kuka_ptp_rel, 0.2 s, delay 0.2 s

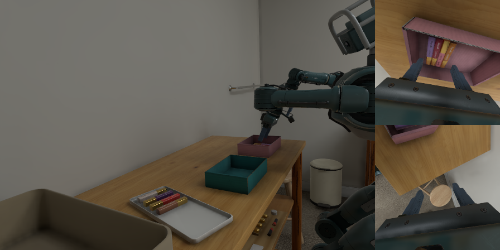R joints 122 77 -104 130 -93 86 -27, 402 -305 942, 39 -3 -92, 91 -17 39, 72. L joints 92 1 -94 94 68 -86 91, 448 -93 839, 40 -3 -91, 6 100 -1, 69. Torso joints 265. Base. Camera 151 1135 1113, 50 -85 -15, -86 -50 -7

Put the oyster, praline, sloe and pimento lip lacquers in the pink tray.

R: PTP_REL {A1 0.00, A2 0.13, A3 -0.01, A4 0.02, A5 -0.01, A6 -0.03, A7 -0.09}
L: PTP_REL {A1 1.37, A2 5.74, A3 1.63, A4 3.32, A5 1.86, A6 -3.35, A7 1.12}
